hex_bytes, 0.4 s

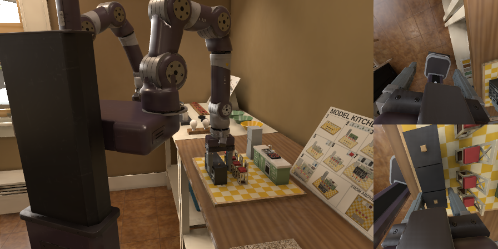R 110 425 888, 0 100 0, 98 0 17, 60. L -202 330 1207, 0 100 0, 94 0 -34, 94. Base. Camera 493, -1 28 96, 100 2 0

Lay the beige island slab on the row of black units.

7F48016898007F881B365800800800800800800000800800800
